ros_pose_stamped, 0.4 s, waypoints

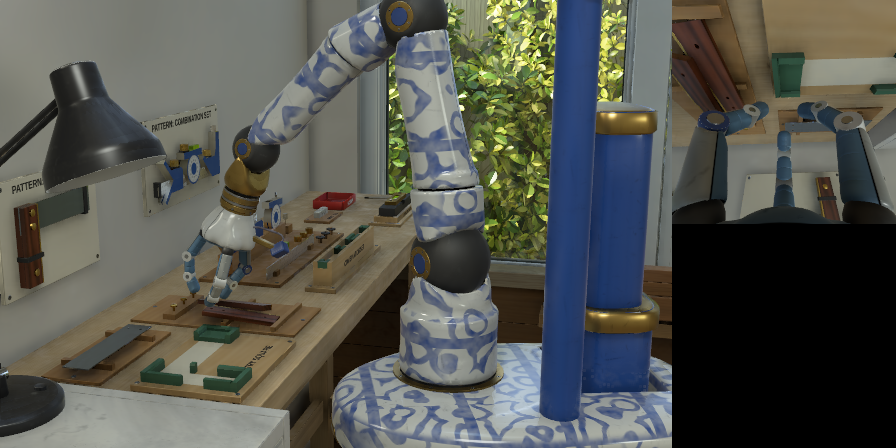R 416 -206 87, 33 -10 -94, 75 64 19, 38, tips 0 -29 147, 23 13 147, -22 13 147. Camera 288 1260 533, -5 -97 -22, -100 6 -1
pose: {position: {x: 0.4158, y: -0.2060, z: 0.0874}, orientation: {x: 0.425, y: 0.888, z: 0.027, w: 0.172}}
gripper: {position: 0.0380}
thumb: {thumb_x: 0.0000, thumb_y: -0.0286, thumb_z: 0.1468}
index: {index_x: 0.0228, index_y: 0.0133, index_z: 0.1467}
middle: {middle_x: -0.0224, middle_y: 0.0132, middle_z: 0.1468}

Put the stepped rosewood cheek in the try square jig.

pose: {position: {x: 0.3976, y: -0.3556, z: 0.0670}, orientation: {x: 0.485, y: 0.845, z: 0.136, w: 0.180}}
gripper: {position: 0.0557}
thumb: {thumb_x: 0.0000, thumb_y: -0.0361, thumb_z: 0.1464}
index: {index_x: 0.0309, index_y: 0.0176, index_z: 0.1463}
middle: {middle_x: -0.0314, middle_y: 0.0175, middle_z: 0.1464}
